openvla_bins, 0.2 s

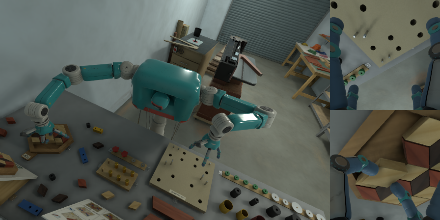R -646 156 899, -20 73 66, -12 -68 72, 27, tips 0 -20 112, 98 0 106, 0 20 111, -95 0 109. L 201 213 819, -19 73 66, -95 -31 6, 126, tips 0 73 123, 73 0 123, 0 -73 123, -73 0 123. Base. Camera 893, 19 -73 -66

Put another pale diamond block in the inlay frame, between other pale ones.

127 130 130 128 128 128 24 128 128 128 128 128 128 128 128 128 128 128 128 128 128 128 128 128 128 255 128 128 128 128 128 128 128 128 128 128 128 128 128 128 128
